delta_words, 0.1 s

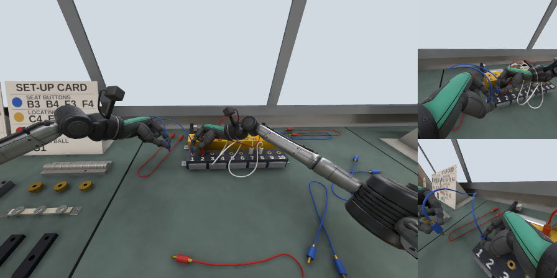R -52 349 446, -71 63 -31, -44 -5 90, 3, tips 15 34 124, 16 58 126, 7 45 64, -10 43 57, -22 41 52. L -131 279 378, 69 72 3, 4 0 -100, 4, tips 15 -32 124, 16 -57 125, 7 -44 64, -10 -42 57, -21 -41 52. Base. Camera 430, 1 58 82, 100 -1 0

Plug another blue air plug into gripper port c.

R down 3 tipaway 0 close 3t500508498i501491497m500500500r500500499l500500500 L right 0 close 4t500493498i501508497m500499499r499499499l500499499
